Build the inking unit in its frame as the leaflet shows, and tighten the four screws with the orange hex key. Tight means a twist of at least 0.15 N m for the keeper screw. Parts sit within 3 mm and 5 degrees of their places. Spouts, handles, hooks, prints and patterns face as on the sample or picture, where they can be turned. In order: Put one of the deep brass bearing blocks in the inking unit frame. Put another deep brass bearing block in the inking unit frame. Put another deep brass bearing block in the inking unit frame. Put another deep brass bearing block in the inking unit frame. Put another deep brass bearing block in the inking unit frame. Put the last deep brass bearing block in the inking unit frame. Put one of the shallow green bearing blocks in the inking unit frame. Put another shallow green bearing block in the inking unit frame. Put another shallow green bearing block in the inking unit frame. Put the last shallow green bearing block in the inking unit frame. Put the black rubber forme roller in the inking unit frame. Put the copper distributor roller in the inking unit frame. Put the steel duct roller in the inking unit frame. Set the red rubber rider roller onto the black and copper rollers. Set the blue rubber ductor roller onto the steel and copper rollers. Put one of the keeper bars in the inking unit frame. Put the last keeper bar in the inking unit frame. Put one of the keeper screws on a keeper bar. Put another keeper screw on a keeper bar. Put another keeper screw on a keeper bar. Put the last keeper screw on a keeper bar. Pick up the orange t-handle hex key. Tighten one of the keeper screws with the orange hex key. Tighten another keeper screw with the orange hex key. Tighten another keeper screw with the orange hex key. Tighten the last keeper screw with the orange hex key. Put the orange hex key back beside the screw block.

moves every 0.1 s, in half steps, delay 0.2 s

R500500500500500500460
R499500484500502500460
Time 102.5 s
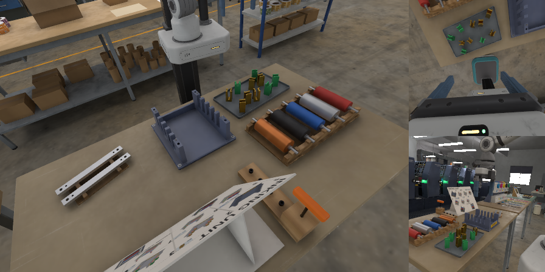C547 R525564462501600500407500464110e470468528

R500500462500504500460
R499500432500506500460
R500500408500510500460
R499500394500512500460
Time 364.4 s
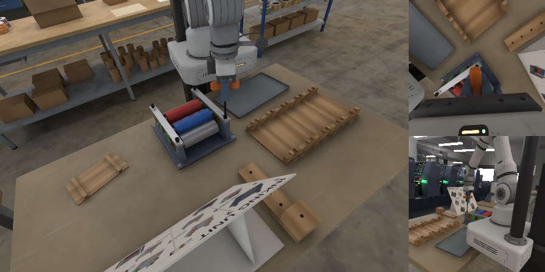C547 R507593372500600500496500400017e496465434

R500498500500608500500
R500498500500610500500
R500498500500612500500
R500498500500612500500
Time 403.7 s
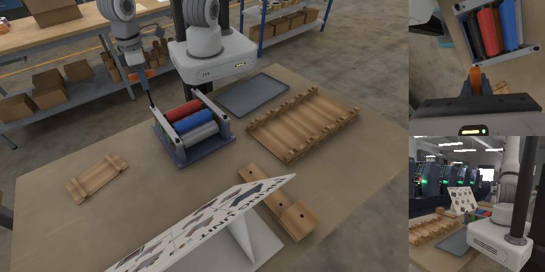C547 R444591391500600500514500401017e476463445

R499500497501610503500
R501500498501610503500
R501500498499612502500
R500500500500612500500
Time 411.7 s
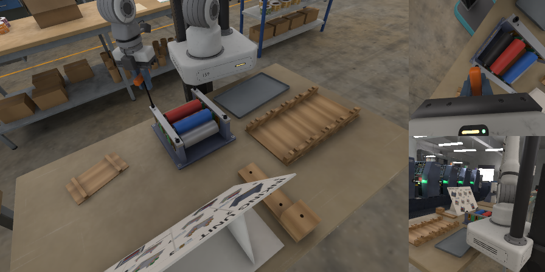C547 R443591392500600500597500476017e476463445

R499498497500392500500
R498500499500390500500
R500500500500390500500
R500500500500390500500
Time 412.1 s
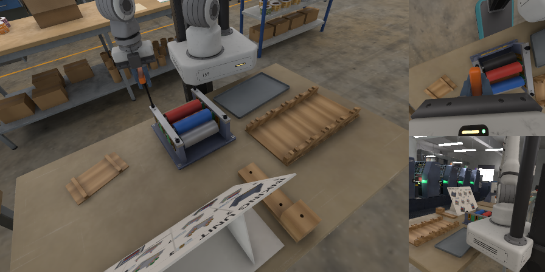C547 R443591391500600500588500547017e476463445

R500500500501390498500
R500500500501390498500
R500500500499390497500
R500498500498390499500
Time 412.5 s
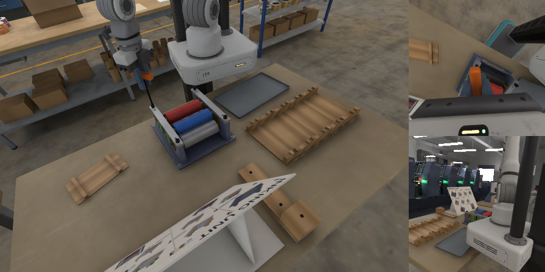C547 R443591391500600500524500597017e476463445

R500498500500390500500
R501500498500388500500
R501500498500388500500
R500500500500390500500
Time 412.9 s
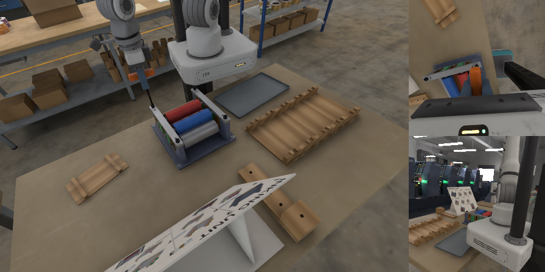C547 R443591391500600500444500583017e476463445

R500500500501390498500
R500500500501390498500
R500500500500390500500
R502498501500390500500
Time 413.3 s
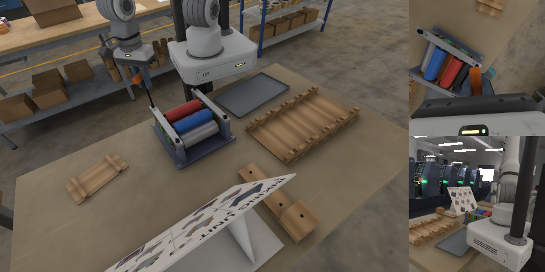C547 R443591391500600500401500515017e476463445

R502498501500390500500
R500500500500394500500
R500506500500420500500
R500510500500452500500
